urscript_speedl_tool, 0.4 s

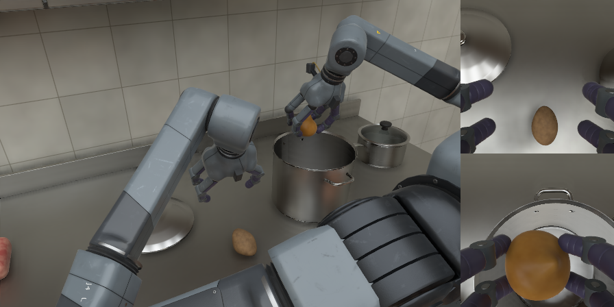R 203 439 908, -22 90 37, 91 5 41, 46, tips 23 -35 176, 22 30 175, -22 36 175, -22 -30 175. L -25 483 693, -10 84 53, 93 -10 35, 89, tips 22 55 176, 22 -54 176, -22 -54 176, -22 54 176. Camera 699, -1 50 86, 100 2 0

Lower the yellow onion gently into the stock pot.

speedl(in_tool([-0.012, 0.047, -0.006, -0.05, 0.00, 0.07]), a=5) # right
rq_move(202) # right
set_thumb([0.000, 0.000, 0.000]) # right
set_index([0.000, 0.000, 0.000]) # right
set_middle([0.000, 0.000, 0.000]) # right
set_ring([0.000, 0.000, 0.000]) # right
speedl(in_tool([-0.167, 0.065, 0.101, 0.13, -0.36, -0.09]), a=5) # left
rq_move(105) # left
set_thumb([0.000, 0.000, 0.000]) # left
set_index([0.000, 0.000, 0.000]) # left
set_middle([0.000, 0.000, 0.000]) # left
set_ring([0.000, 0.000, 0.000]) # left
